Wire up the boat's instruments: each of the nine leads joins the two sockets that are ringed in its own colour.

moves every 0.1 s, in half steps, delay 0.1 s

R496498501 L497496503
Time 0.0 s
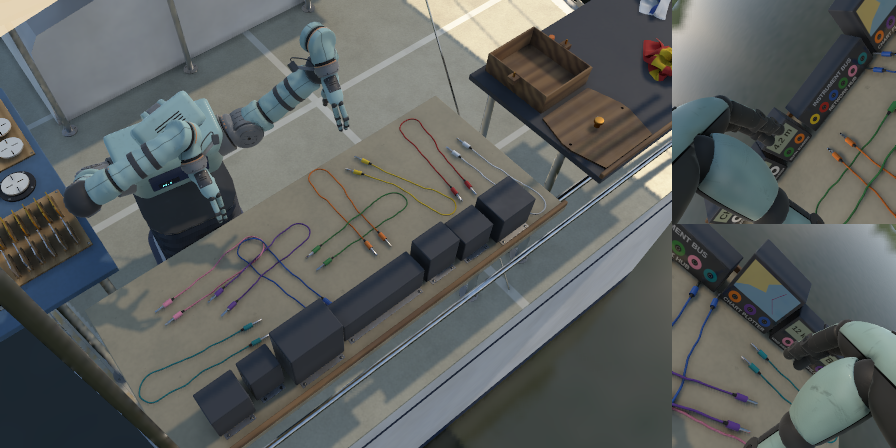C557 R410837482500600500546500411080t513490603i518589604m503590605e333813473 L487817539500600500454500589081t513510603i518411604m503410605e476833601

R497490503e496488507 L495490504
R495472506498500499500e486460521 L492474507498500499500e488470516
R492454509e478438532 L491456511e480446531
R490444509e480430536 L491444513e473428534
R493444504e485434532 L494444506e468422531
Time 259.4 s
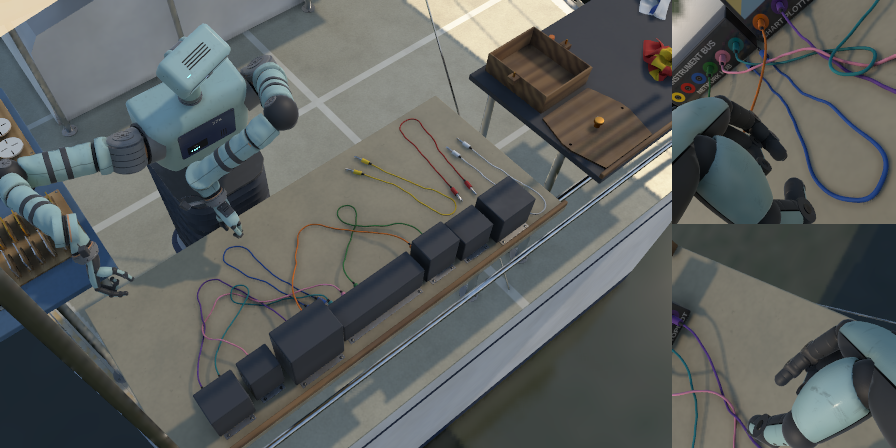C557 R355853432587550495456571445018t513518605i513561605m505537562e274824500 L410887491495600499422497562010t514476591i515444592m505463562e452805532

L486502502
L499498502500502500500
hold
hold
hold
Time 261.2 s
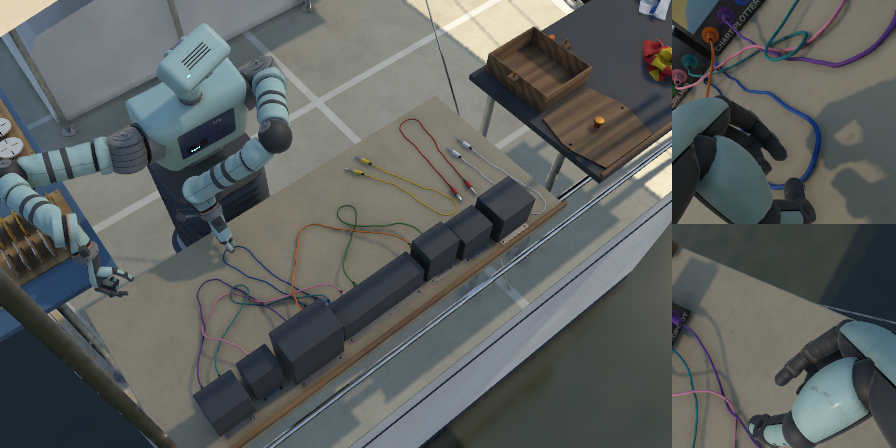C557 R355853433587550495456571445018t513518605i513561605m505537562e274824500 L404905490500600500433500574010t514476591i515444592m505463562e449820526

L501516502
L501514502
L501506502
hold
Lt500497500i500502500
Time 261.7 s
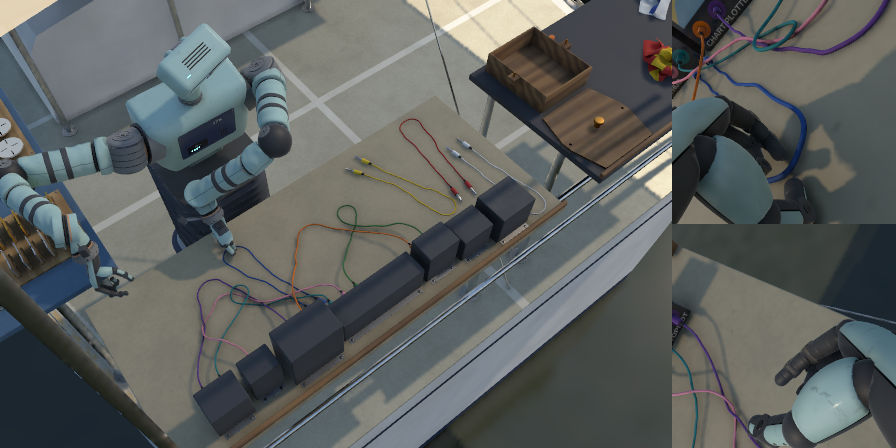C557 R355853433587550495456571445018t513518605i513561605m505537562e274824500 L404909490500600500433500574010t514476591i515445591m505463562e448824525

Lt500495500i500505501
hold
Li500504501
Li500505500
hold
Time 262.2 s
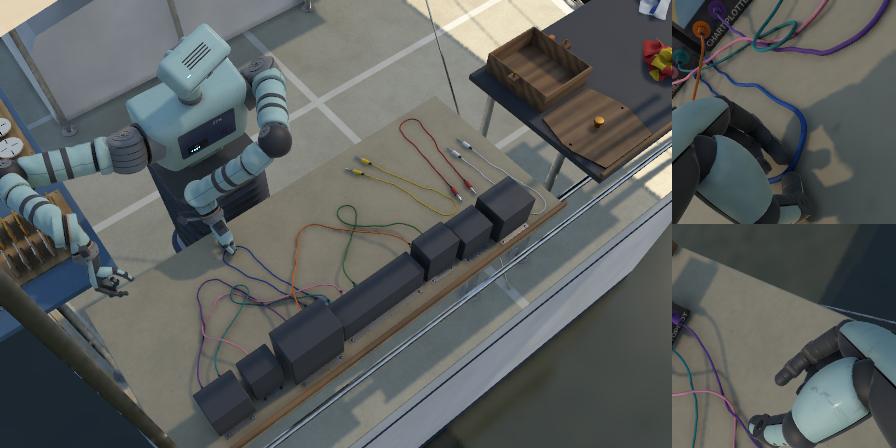C557 R355853432587550495456571445018t513518605i513561605m505537562e275824500 L404909490500600500433500574002t514472591i515450591m505464562e448824525

Lt500498500i500505500
Lt500497500i500504500
Lt500497500i500504500
Lt500496500i500504500
Lt500496500i500504500
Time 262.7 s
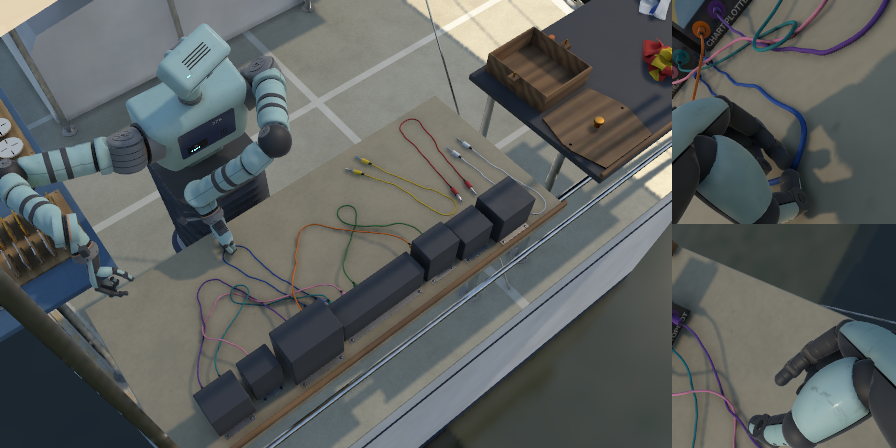C557 R355853433587550495456571445018t513518605i513561605m505537562e274824500 L404909490500600500433500574000t514469591i516455591m505464562e448824525

Lt501496500i501504500
Lt501499499i501501499
Lt501495497i501504497m500500499
Lt501492496i501507496m500500497
Lt501492496i501508496
Lm500500497
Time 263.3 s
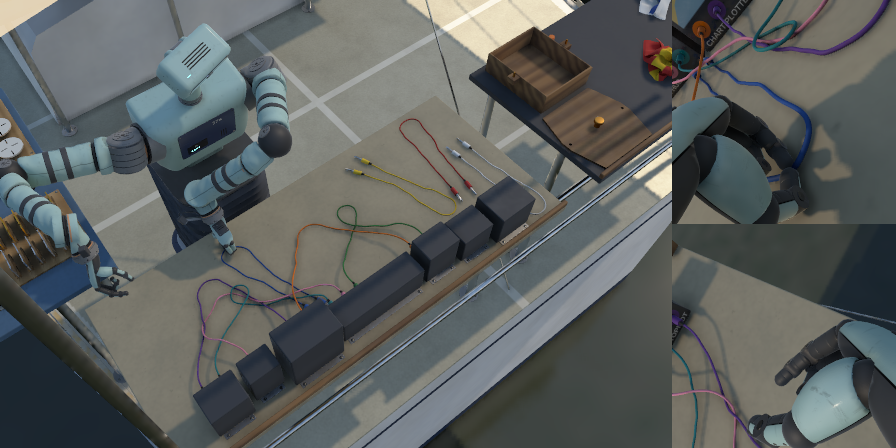C557 R355853433587550495456571445018t513518605i513561605m505537562e275824500 L404909490500600500433500574000t514468591i516456592m505463561e448824525

Lm500500497
hold
Lm500500497
hold
L499496504m500500498
L499482504m500500498
L501466502
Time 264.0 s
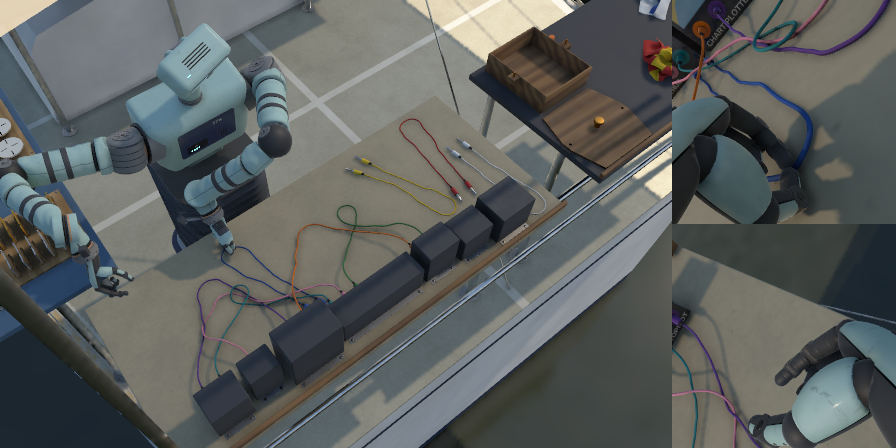C557 R355853433587550495456571445018t513518605i513561605m505537562e275824500 L404909490500600500433500574000t514468591i516456592m505463555e448824525

L501456502m500499498
L501452502
L502436501496502499500
L508418500491506499500
L510406499491508499500e525446526
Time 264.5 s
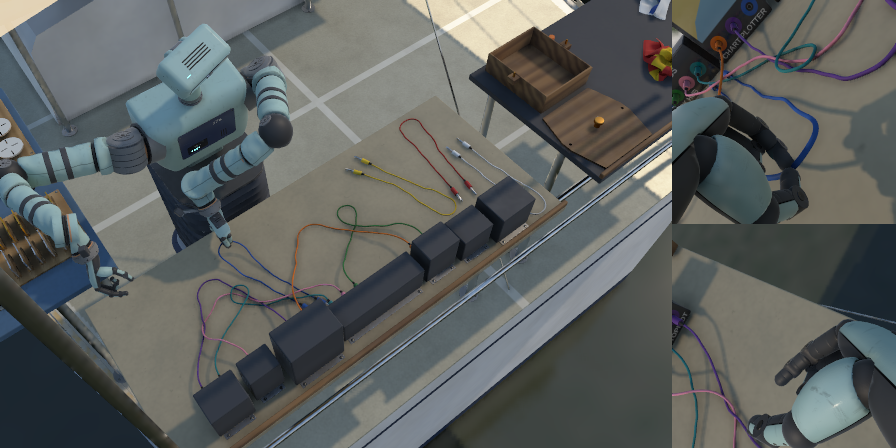C557 R355853432587550495456571445018t513518605i513561605m505537562e274825500 L404897490500600498433501575000t514468591i516456592m505462553e450815528

L511400496491508499500e526442532
L511398495489508499500e523442535
L510398493489506499500
L512400492491506499500
L513400494491508499500
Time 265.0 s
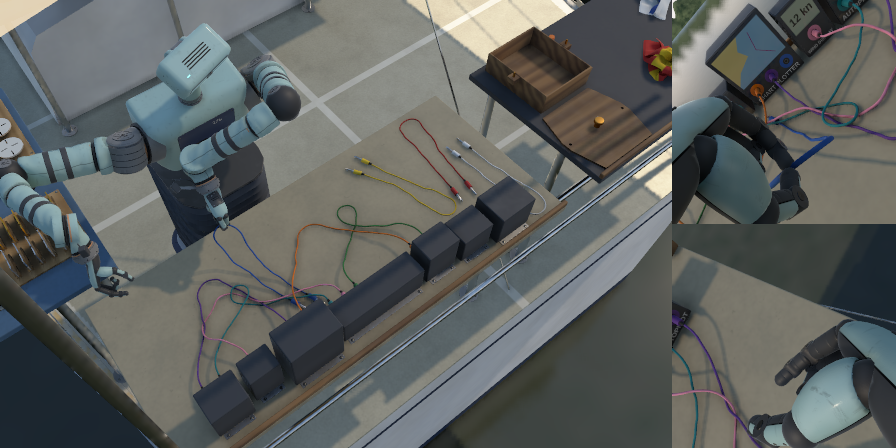C557 R355853433587550495456571445018t513518605i513561605m505537562e274824500 L407870488500599489439509579000t514468591i516456592m505462553e456798537

L513398494489508497500
L515398493489506497500
L515400493489506499500
L515400493489506499500
L515398493487508498500e517476536
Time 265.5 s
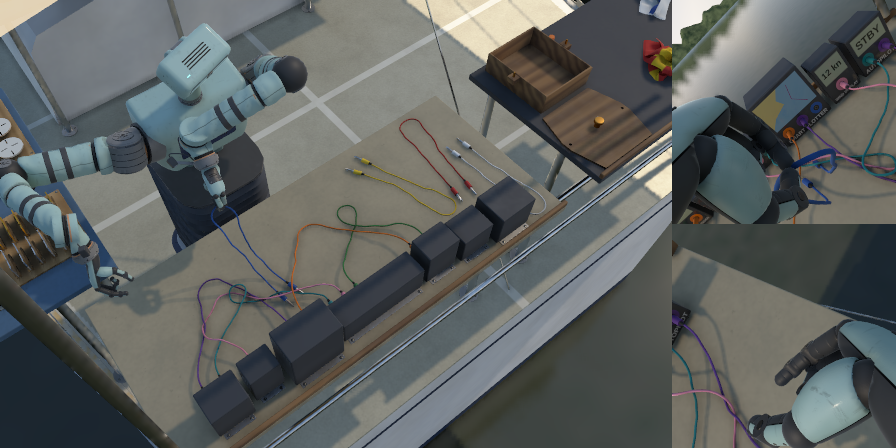C557 R355853433587550495456571445018t513518605i513561605m505537562e274824500 L411842485501598479445518581000t514468591i516456592m505462553e461786549

L517398495487508498500
L520400496487508498500
L518400499485508498500
L519406500482508497500
L521416506482508497500
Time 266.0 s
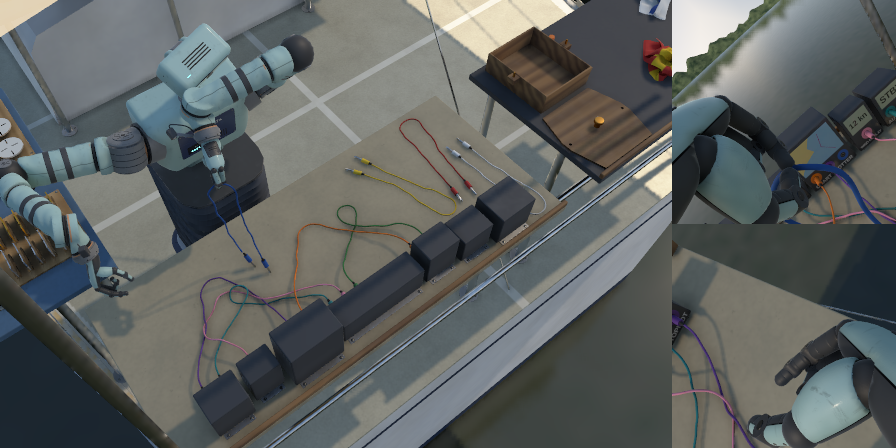C557 R355853432587550495456571445018t513518605i513561605m505537562e274824500 L416815482500595468451528583000t514468591i516456592m505462553e465779560

L528438516489502497500
L535458525493492498500
L542480533498484501500
L547498538504478501500
L550510539506476500500
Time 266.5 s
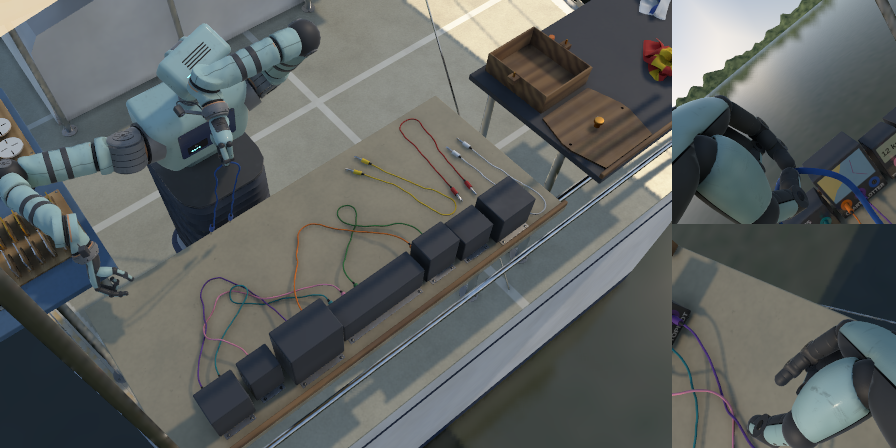C557 R355853433587550495456571445018t513518605i513561605m505537562e274824500 L424801486503591459450537578000t514468591i516456592m505462553e470775570

L550516539507476502500
L547520538507476502500
L550526539507476502500
L555538544507474502500
L561548550507470504500
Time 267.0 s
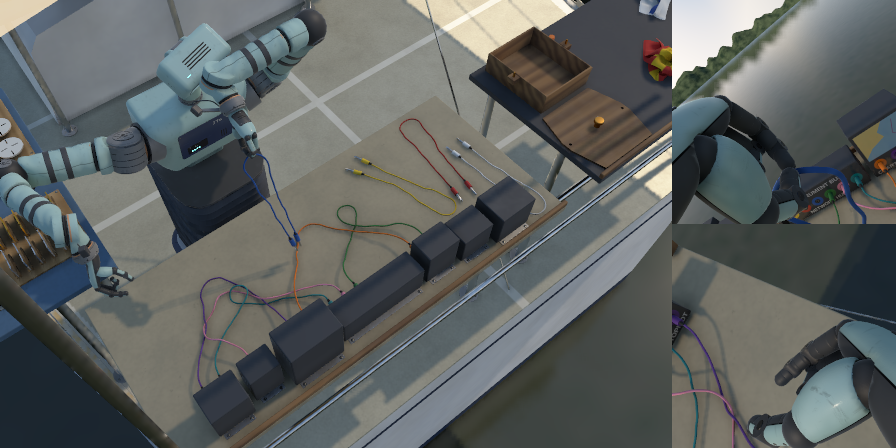C557 R355853432587550495456571445018t513518605i513561605m505537562e275824500 L438806496510594466433531567000t514468591i516456592m505462553e474775578

L564556552507468504500
L563560550507468504500
L560562546507466504500
L555560542508468506500
L533536525505480503500
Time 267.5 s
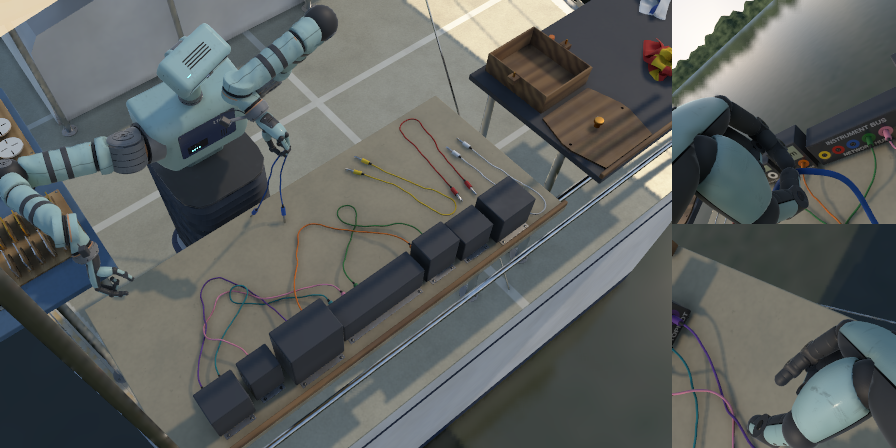C557 R355853433587550495456571445018t513518605i513561605m505537562e274824500 L455822509515596475415525546000t514468591i516456592m505462553e481778584

L509510510
hold
hold
L501498504
hold
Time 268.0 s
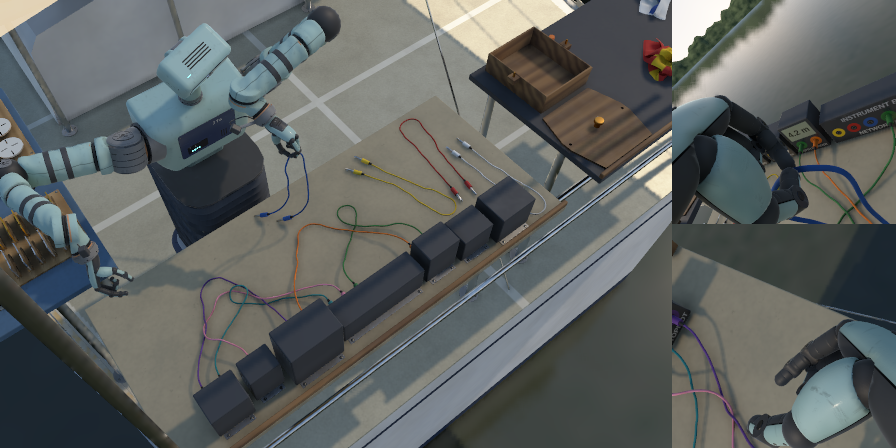C557 R355853432587550495456571445018t513518605i513561605m505537562e274824500 L459827512515597479411523539000t514468591i516456592m505462553e482779585

hold
hold
hold
hold
hold
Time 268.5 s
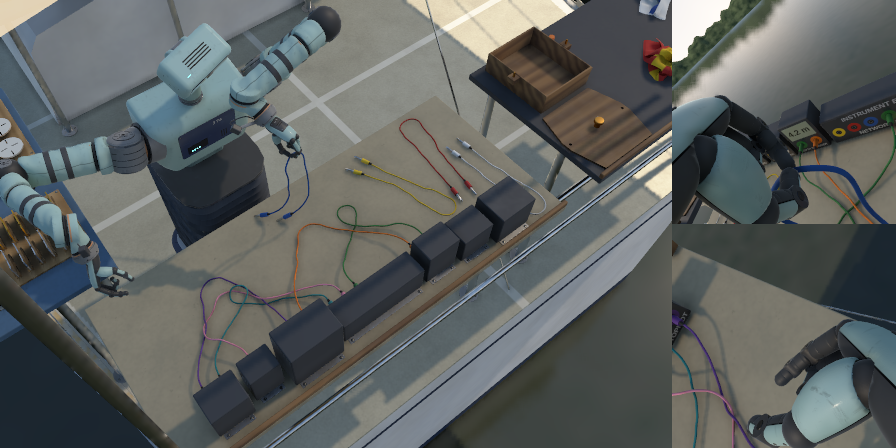C557 R355853433587550495456571445018t513518605i513561605m505537562e274824500 L459828512515597479411523539000t514468591i516456592m505462553e482779585

hold
hold
L518504518503486503500
L535512531506470505500
L543520537504466507500
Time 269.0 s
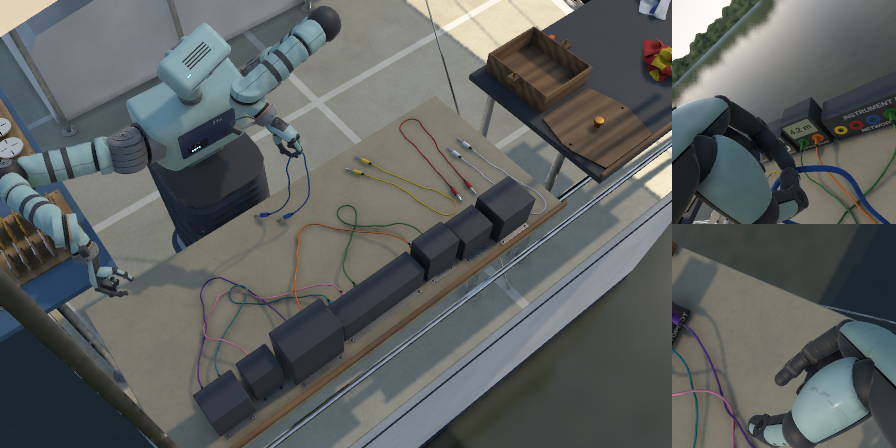C557 R355853432587550495456571445018t513518605i513561605m505537562e274824500 L461828514515597481409521535000t514468591i516456592m505462553e482779585

L545526537504466507500
L545532537506466506500
L543536537506464506500
L543542537504464507500
L542548535504466507500
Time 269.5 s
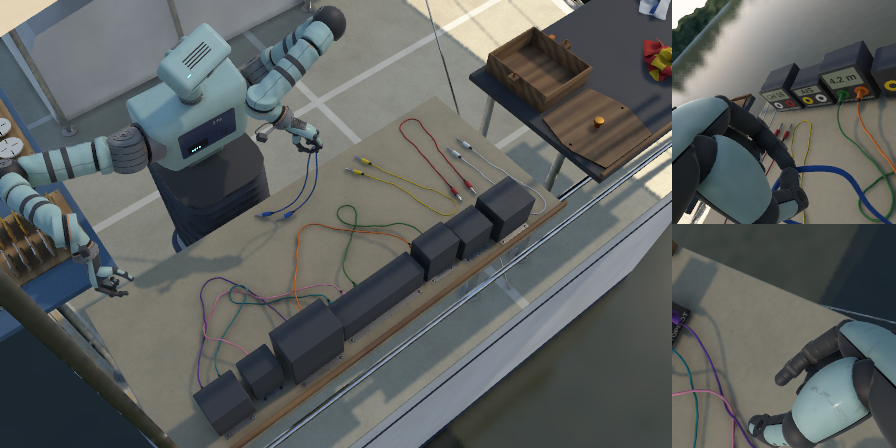C557 R355853433587550495456571445018t513518605i513561605m505537562e274824500 L473837523514599490401514504000t514468591i516456592m505462553e486781588

L542552535504466507500
L540556536502466508500
L540562536502466508500
L540566534502466508500
L537570533502466508500
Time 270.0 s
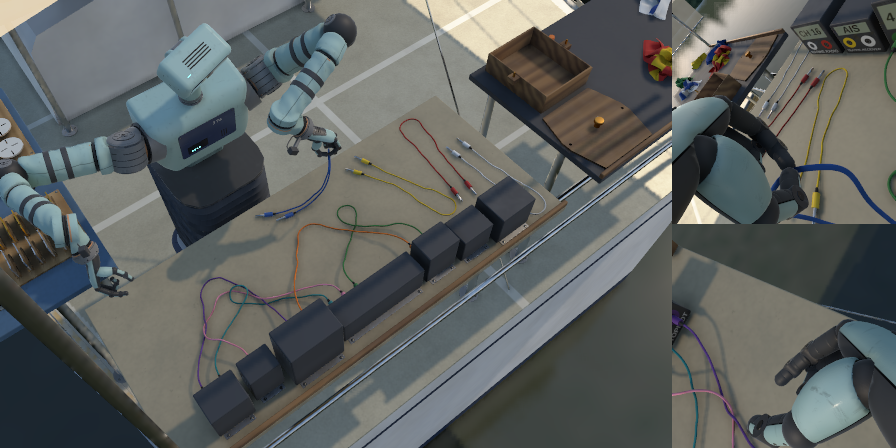C557 R355853433587550495456571445018t513518605i513561605m505537562e274824500 L484853533508600497404507472000t514468591i516456592m505462553e493789589

L537574531502466508500
L534580529500466508500
L532582528500468508500
L529584527499480504500
L527588525499492502500
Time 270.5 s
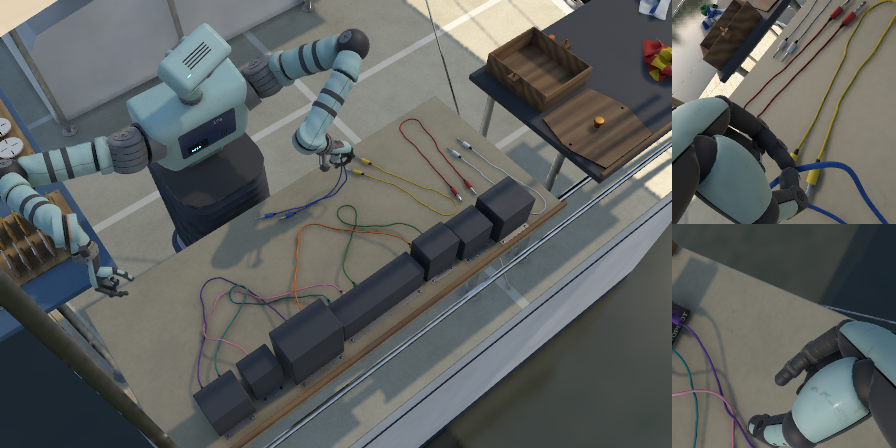C557 R355853433587550495456571445018t513518605i513561605m505537562e274825500 L493875541501600500418501443000t514468591i516456592m505462553e502802589

L521586521
L518582518
L512572513499500498500
L509558510
L504532507t501497497i500502497m500500502
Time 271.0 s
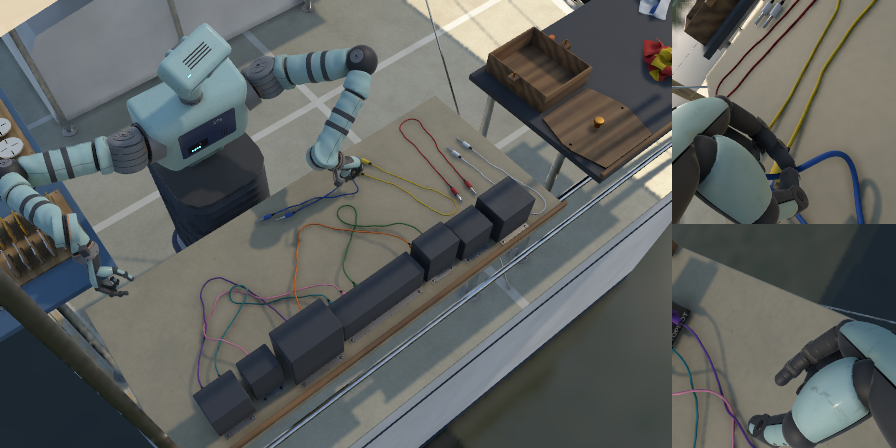C557 R355853433587550495456571445018t513518605i513561605m505537562e274825500 L499898545500600500420500440000t514468591i516456592m505462553e507816587

L501508504t500506500i499491499m500500505
Lt500513500i498484499m500502507
Lt500515501i498483500m500501504
Lt499510500i498490500m500500505
hold
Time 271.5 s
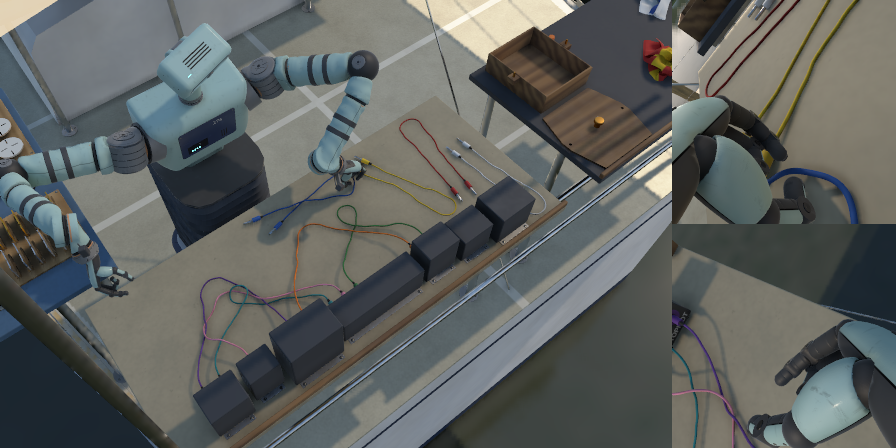C557 R355853433587550495456571445018t513518605i513561605m505537562e274825500 L500903546500600500420500440012t514478591i515443591m505464559e508818586

Lt500501500
Lt500503500i500497500
L499486502t498508500i499492500
L499472502t499512504i499489504
L501468502
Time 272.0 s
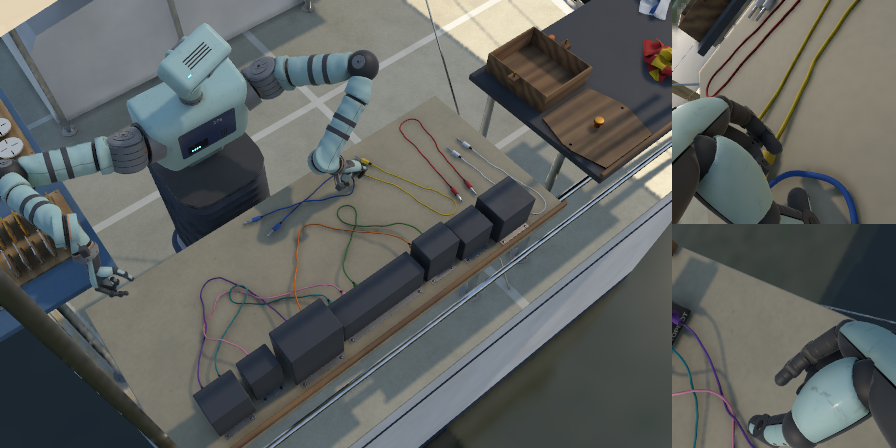C557 R355853433587550495456571445018t513518605i513561605m505537562e274825500 L500902546500600500420500440023t513485591i513436591m505463562e508817587

L501468502
L501468502
L501464502
L499452502
L499438502
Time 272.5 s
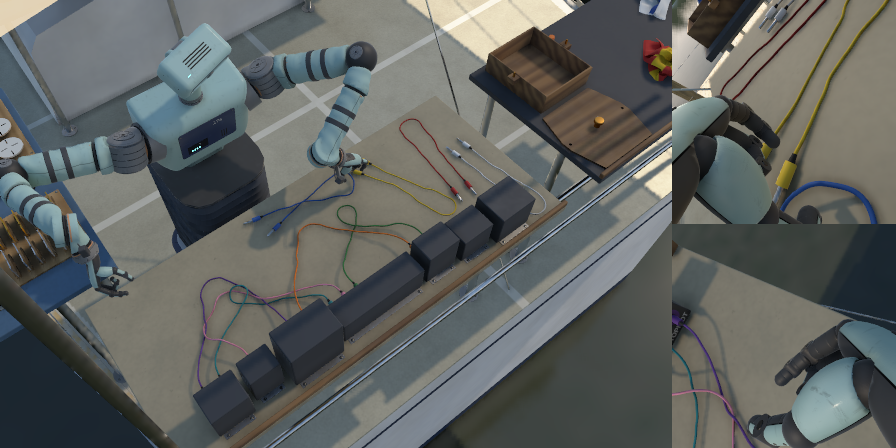C557 R355853433587550495456571445018t513518605i513561605m505537562e274825500 L500893546500600500420500440037t513495594i513427595m505463562e507812590

L499430502
L501434502
L501460502
hold
L501498502
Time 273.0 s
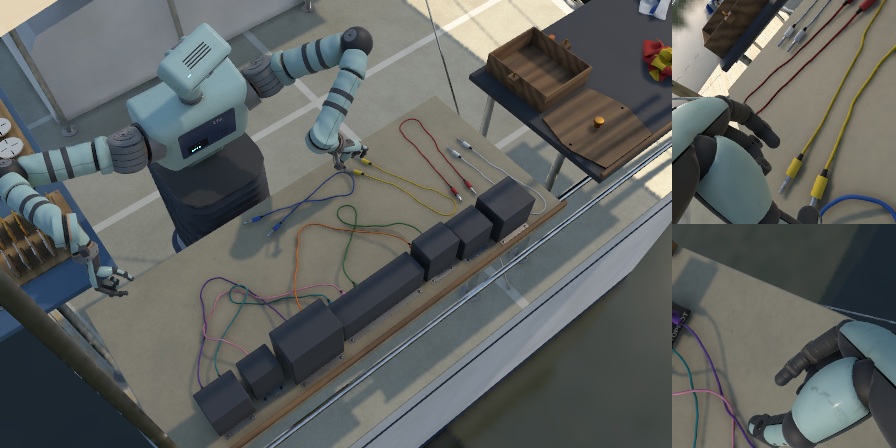C557 R355853433587550495456571445018t513518605i513561605m505537562e274824500 L500878546500600500420500440037t513495595i513427595m505463562e504805595

hold
B501501500
B506507500
B516518500
B526528500
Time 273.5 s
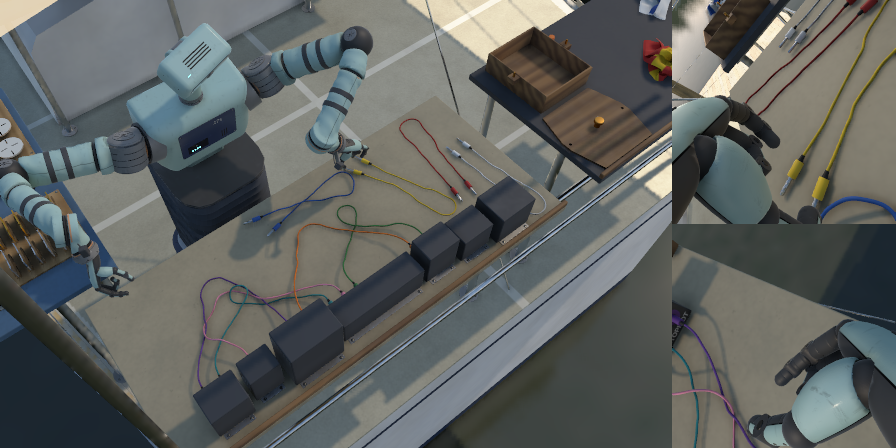C557 R356853432587549495456571445018t513518605i513561605m505537562e276824500 L500877546501600500420501440037t513495595i513427595m505463562e505805595

B532534501
B533535501
B528530500
B518520500
hold
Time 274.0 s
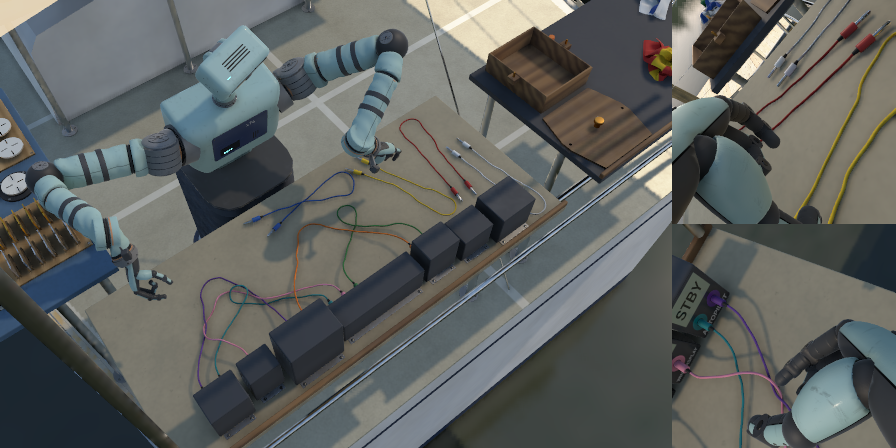C557 R382853429586550495455571445018t513518605i513561605m505537562e299824497 L526879543499600500420500440037t513495595i513427595m505463562e528805593

hold
hold
hold
hold
hold
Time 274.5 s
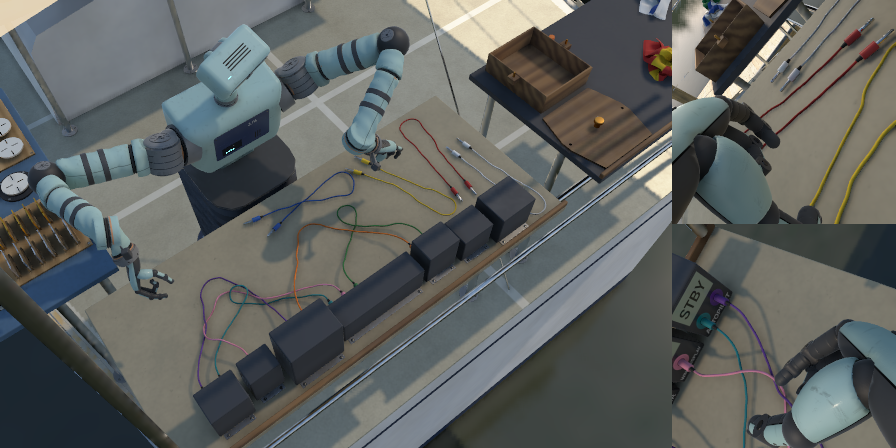C557 R381853430587549495457571445018t513518605i513561605m505537562e301824497 L526877543501600500420501440037t513495595i513427595m505463562e530805593

hold
hold
hold
hold
R530496503500516500500 L511466507485496500500t500498497i500503496
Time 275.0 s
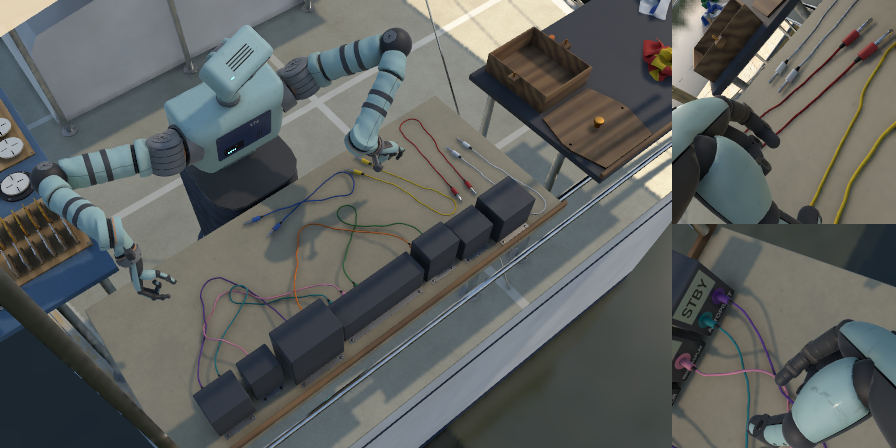C557 R382853430587550495456571445018t513518605i513561605m505537562e302825497 L527878543500600500420500440037t513495595i513427595m505463562e531805593

R559494507500532500500 L521434514471492501500t501491496i501509496
R566492517500536500500 L527430521465492502500t501488496i501511497
R565492526500536500500 L527440521467492502500t500498500i500501499
R564494531500538500500 L527448519468494504500t500496499i501504499m500500499
R563498535500538500500 L531458518466496504500t500497499i500503500m500500501
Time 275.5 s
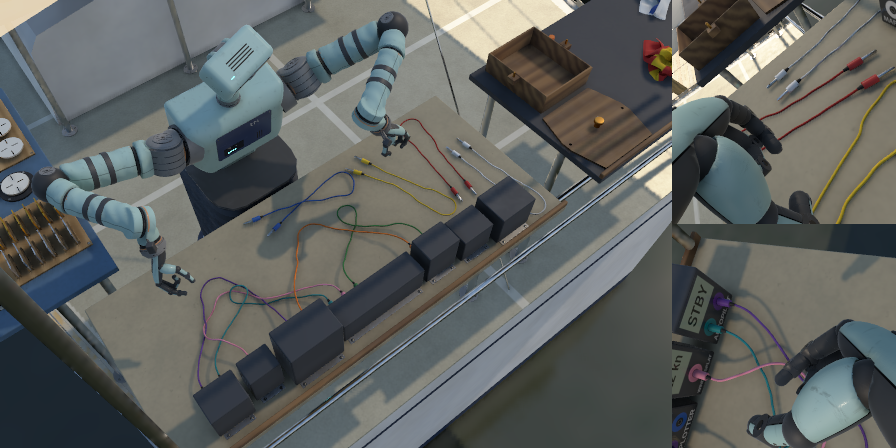C557 R396852432582550473443571458018t513518605i513561605m505537562e308820487 L532864546500597476424484437023t514486591i513436591m505463562e529806612

R563502543500536500500 L533466519466496504500t500496499
R564502552500536500500 L532472522466496506500m500500501
R561504557500536500500e598464432 L532478522467498508500t500501500i500501500
R559506562499536498500e615462440 L533484519467500508500t500498500i500504499m500500498
R554506567499538498500 L533490519465500509500t501500500i500501500m500500499
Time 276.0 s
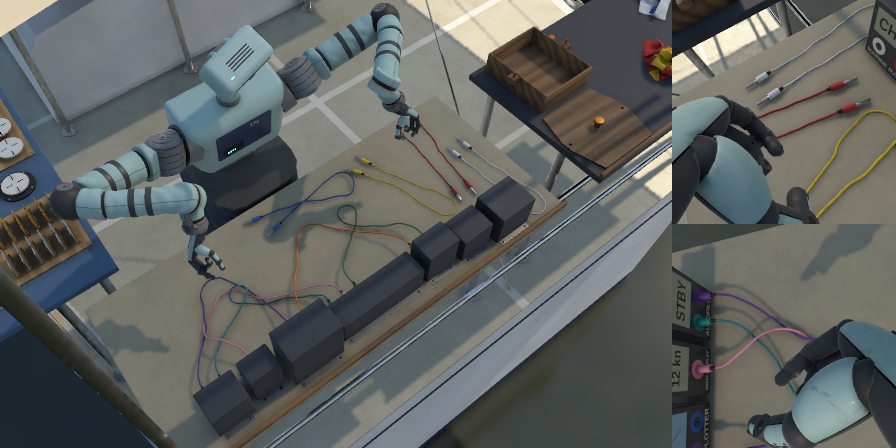C557 R413854443568550446432571480018t513518605i513561605m505537562e328812469 L541855550495584447428460444019t513483590i514439591m505463563e524816634

R553510572502538499500 L531492520466502511500t500498500i500502500
R550514575502536499500 L531494520468504512500t500499500i499498501m500500501
R548518575501536502500 L531496518467504510500i500498500
R541518571501534510500 L528498516467504510500e478544530
R535516567503530518500 L523500514470506511500t500501500i500499500e484546522
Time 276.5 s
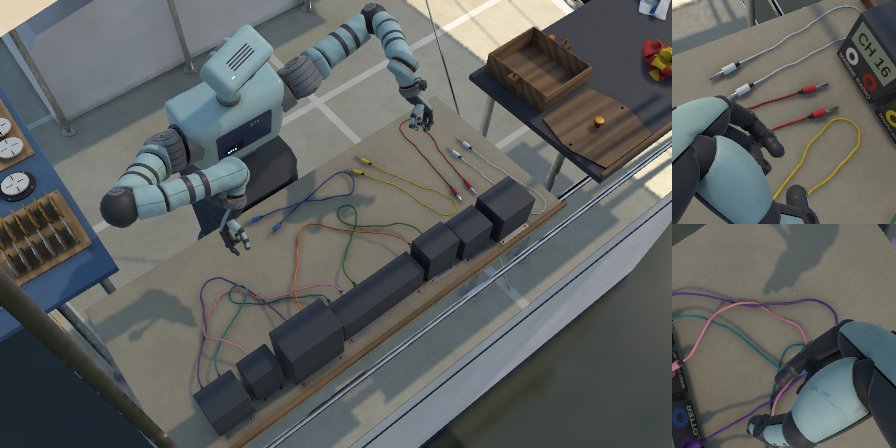C557 R427857462545550426429571504018t513518605i513561605m505537562e366804459 L550853554486562423432438462017t514481590i514440592m505463562e517828647

R530518564506528521500 L513498509481504508500e491526511
R528520563506528521500
R523524560508528520500
R521524561508528520500
R519528561510526520500
